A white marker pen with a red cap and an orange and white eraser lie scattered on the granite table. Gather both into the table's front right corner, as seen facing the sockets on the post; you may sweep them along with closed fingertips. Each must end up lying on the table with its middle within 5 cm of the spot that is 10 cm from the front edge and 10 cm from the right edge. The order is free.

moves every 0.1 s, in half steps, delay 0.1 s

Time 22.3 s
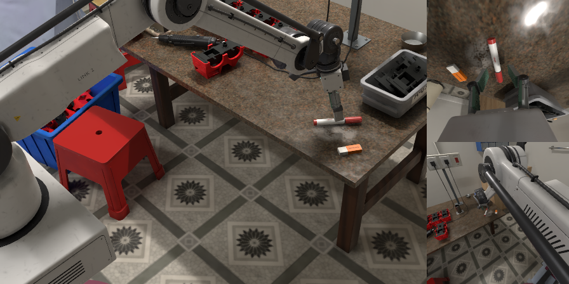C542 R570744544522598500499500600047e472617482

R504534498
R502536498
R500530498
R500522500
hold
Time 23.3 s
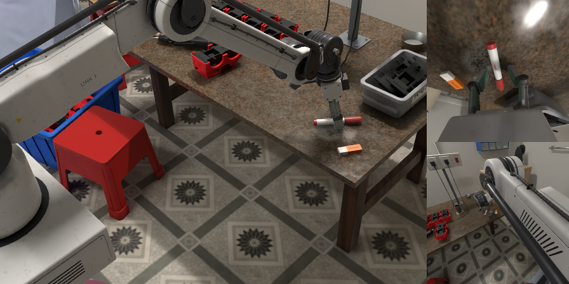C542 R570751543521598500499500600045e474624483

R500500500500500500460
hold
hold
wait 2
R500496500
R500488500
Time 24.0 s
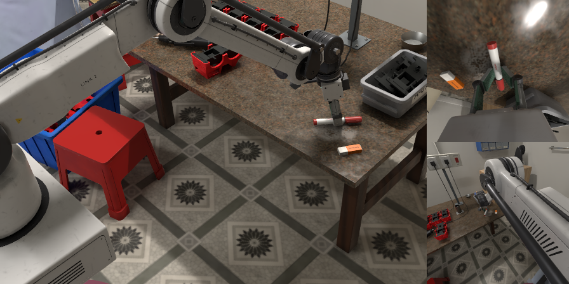C542 R570751543521598500500500600017e474624483

R500474498
R500460496
R501454492
R501458488
R501470486
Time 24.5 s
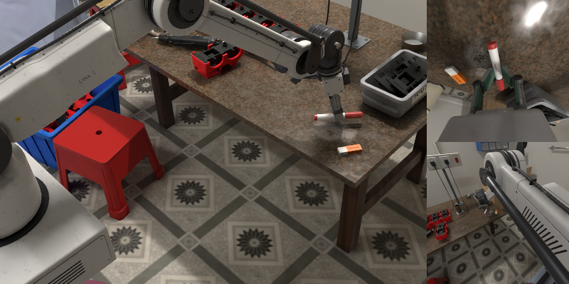C542 R571747543521598500500500600017e473619482

hold
hold
hold
hold
R501498486500494500500
R503496470500490500500
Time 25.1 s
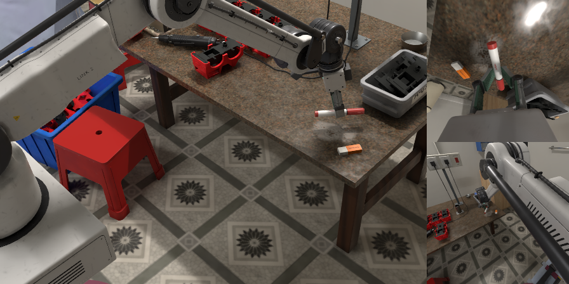C542 R571742541521598500500500600017e473615481

R505496448500486498500
R506502436500486498500
R506518436
R503538444
R503548462
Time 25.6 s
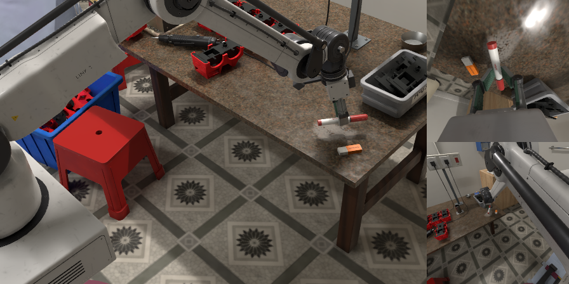C542 R571742531522598502491500600017e474611476

R502548482
R501536494
R500522500500500502515
hold
R500504500500500500500
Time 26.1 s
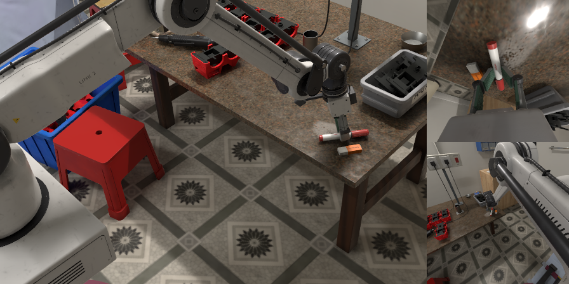C542 R572751527522598502491500600019e476616475

hold
hold
hold
R500490500
R500478500
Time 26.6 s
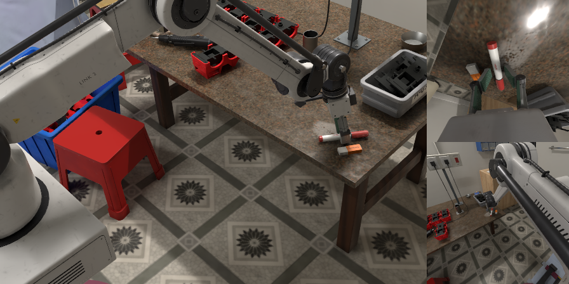C542 R572751527522598502491500600032e477616475

R498458500
R496444498500500500513
R486428495
R477416492500500500535
R463408489
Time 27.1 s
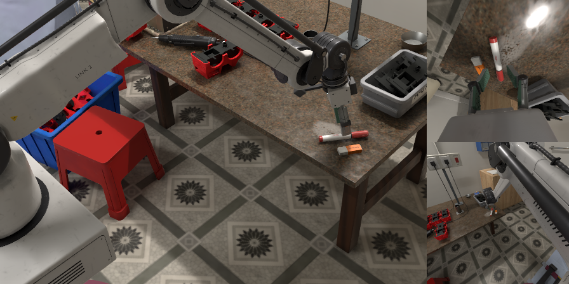C542 R571741526522598502491500600049e475609474

R453406486500500500524
R449414485
R453426486
R461442489
R471458489
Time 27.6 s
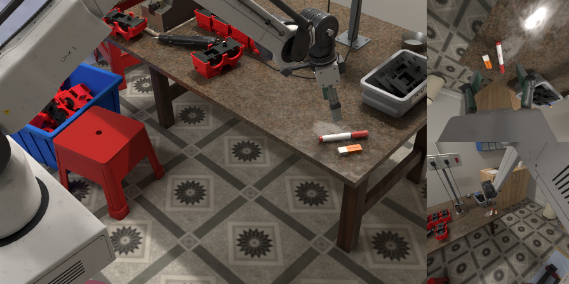C542 R561723523522598502491500600080e467589470

R480474494
hold
hold
hold
hold
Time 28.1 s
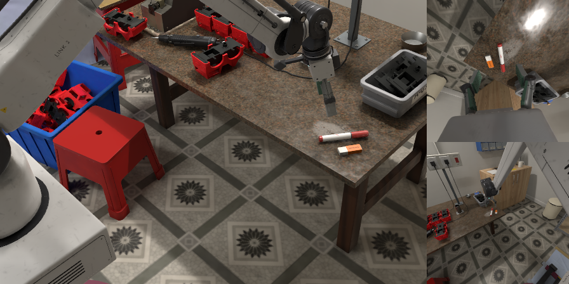C542 R558718522522598502491500600080e463583469

hold
hold
hold
hold
hold
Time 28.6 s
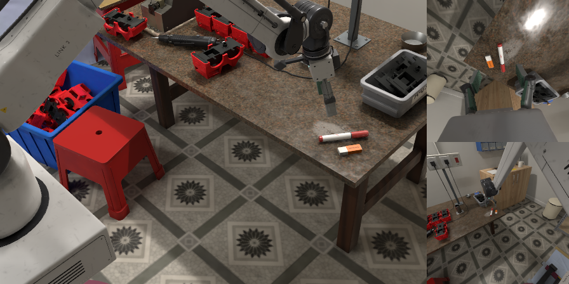C542 R558718522522598502491500600080e463583469

done
